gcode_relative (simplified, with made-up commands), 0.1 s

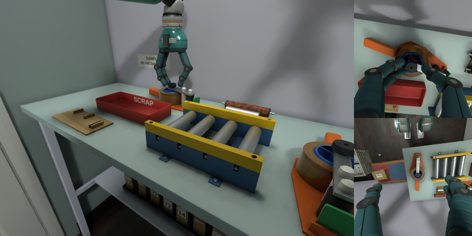R 408 -33 268, 0 0 -100, 0 100 0, 126, tips 0 -75 146, 12 74 147, -12 74 147. L 580 389 72, -1 -1 -100, 15 -99 1, 33, tips 0 26 145, 12 -25 147, -12 -25 147. Base. Camera 165 56 191, 72 55 -42, 61 -79 0

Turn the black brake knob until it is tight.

T2 G91 G1 X0.4 Y0.1 Z-0.3 A-0.1 B0.0 C12.3 S33.3
